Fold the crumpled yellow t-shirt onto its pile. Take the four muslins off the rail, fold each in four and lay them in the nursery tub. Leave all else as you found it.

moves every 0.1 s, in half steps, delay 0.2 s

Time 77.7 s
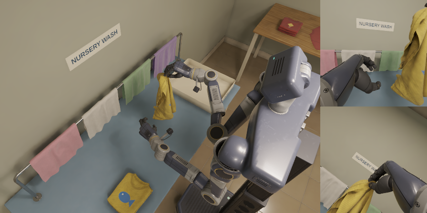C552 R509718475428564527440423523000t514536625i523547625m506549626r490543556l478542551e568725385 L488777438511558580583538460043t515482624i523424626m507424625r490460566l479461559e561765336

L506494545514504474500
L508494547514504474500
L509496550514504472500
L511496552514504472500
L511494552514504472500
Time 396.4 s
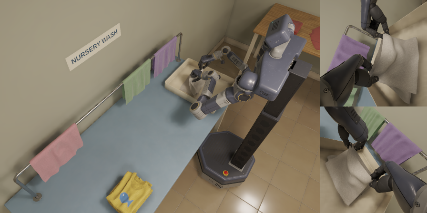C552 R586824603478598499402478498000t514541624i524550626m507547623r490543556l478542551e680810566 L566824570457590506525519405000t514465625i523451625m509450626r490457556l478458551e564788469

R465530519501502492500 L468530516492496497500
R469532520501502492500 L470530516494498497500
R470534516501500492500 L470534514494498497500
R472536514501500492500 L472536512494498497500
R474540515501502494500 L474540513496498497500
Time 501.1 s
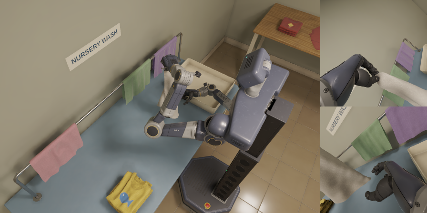C552 R540816511434526430427498568062t515508624i523585625m507586626r490540566l479539560e640810468 L510713485466582546509551415000t515465625i524451625m508451626r490457556l478458551e496747409

hold
hold
hold
hold
hold
hold
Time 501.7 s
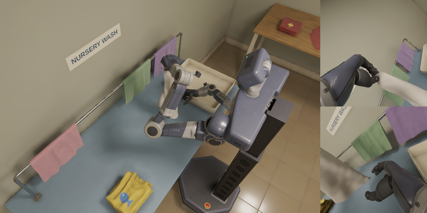C552 R540816511434526430427498568062t515508624i523585625m507586626r490540566l479539560e640810468 L510713485466582546509551415000t515465625i524451625m508451626r490457556l478458551e496747409

hold
hold
hold
hold
hold
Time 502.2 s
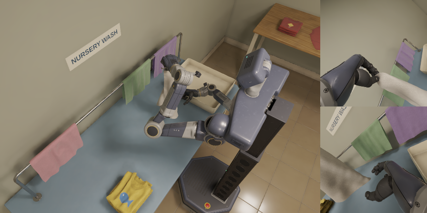C552 R540816511434526430427498568062t515508624i523585625m507586626r490540566l479539560e640810468 L510713485466582546509551415000t515465625i524451625m508451626r490457556l478458551e496747409

hold
hold
hold
hold
hold
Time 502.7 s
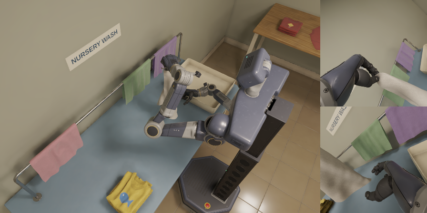C552 R540816511434526430427498568062t515508624i523585625m507586626r490540566l479539560e640810468 L510713485466582546509551415000t515465625i524451625m508451626r490457556l478458551e496747409

R484480512500494500500t500506500i500495500m500495500
R466464524502488498500
R460458529503486496500t500506500i500495500m500495499
R462460529503486496500t500502500i500499500m500499499
R464458527503486496500t500507500i500497500m500496499r500500499l500500499
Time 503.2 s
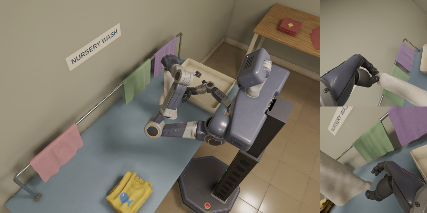C552 R535811514439527426423499564053t515513624i523581625m507581626r490540566l479539560e633811477 L510713485465582546508552415000t515465625i524451625m508451626r490457556l478458551e496747409

R466458524502486498500t500502500i500499500m500499500r500500499l501500500 L504498499
R466460524502486498500t500508500i500495500m500496500r500500498l500500499
R466462524503486496500t500498500i500499500m500499501r500500501l500500501
R465462519502488498500r500500501
R464462513502488498500
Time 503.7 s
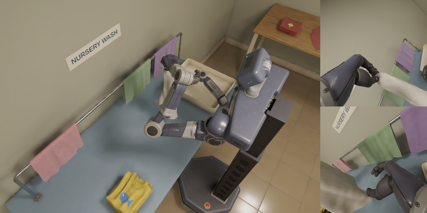C552 R525800522450530419415500552042t515520624i523576625m507577625r490540565l479539559e618810494 L510713485466582546509552415000t515465625i524451625m508451626r490457556l478458551e496747409

R461464503502488498500
R456464496502490500500
R451464489502490500500
R450464485504490501500
R448466481504490499500
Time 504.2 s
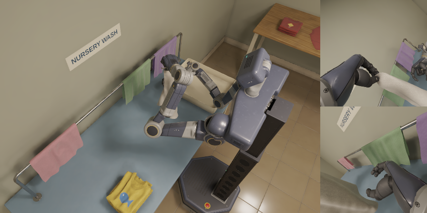C552 R514791523460532414409500542046t515516624i523577625m507577626r490540566l478539560e607804505 L510713485466582546509551415000t515465625i524451625m508451626r490457556l478458551e496747409

R451468477502490498500
R472480484
R493492495
hold
hold
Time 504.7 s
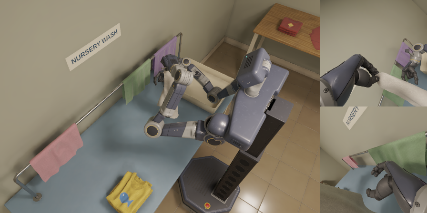C552 R503784519468534412406500534046t515516624i523577625m507577626r490540566l478539560e599799510 L510714485466582546509551415000t515465625i524451625m508451626r490457556l478458551e496747409

hold
hold
hold
hold
hold
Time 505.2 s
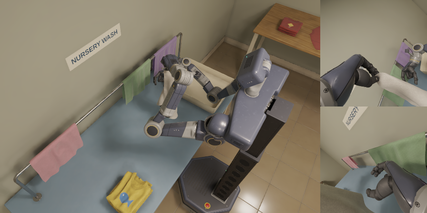C552 R503784519467534412406500535046t515516624i523577625m507577626r490540566l478539560e599799510 L510713485466582546508551415000t515465625i524451625m508451626r490457556l478458551e496747409

hold
hold
hold
hold
hold
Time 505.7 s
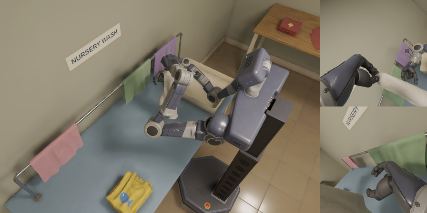C552 R503784519467534412406500535046t515516624i523577625m507577626r490540566l478539560e599799510 L510713485466582546509551415000t515465625i524451625m508451626r490457556l478458551e496747409

hold
R520522515500498500500t500497500i500504500m500504500
R539546528500496500500t500493500i500507500m500507500
R545552528500496500500
R541550522500494500500
R537554511t500499500
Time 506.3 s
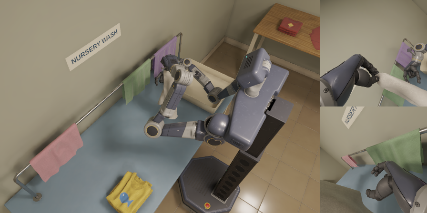C552 R508790523469534411406500533056t515511624i523582625m507582626r490540566l478539560e602800509 L510713485466582546509551415000t515465625i524451625m508451626r490457556l478458551e496747409

R532554502500496500500
R527554492
R525554483500498500500
R524558475
R522560469
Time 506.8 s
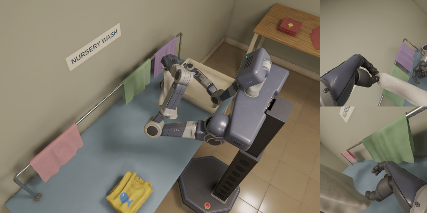C552 R517805524472534410405500530060t515509624i523584625m507584626r490540566l478539560e608804506 L510713485466582546509551415000t515465625i524451625m508451626r490457556l478458551e496747409

R521554465
R515546464
R504536458
R495530449
R484522439
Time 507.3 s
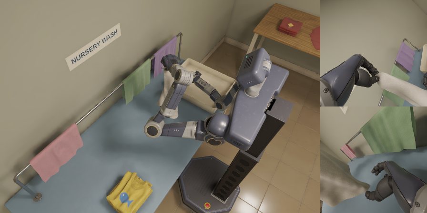C552 R521820515472534410405500530060t515509624i523584625m507584626r490540566l478539560e614808497 L510713485466582546508551415000t515465625i524451625m508451626r490457556l478458551e496747409

R478516438
R485508460
hold
hold
hold
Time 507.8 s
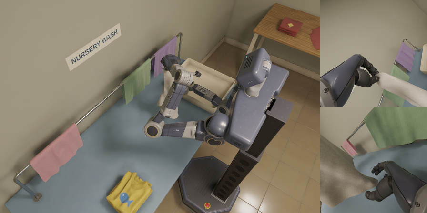C552 R517825502472534410404500530060t515509624i523584625m507584626r490540566l478539560e617810492 L510713485466582546509551415000t515465625i524451625m508451626r490457556l478458551e496747409

hold
hold
R502496500
hold
hold
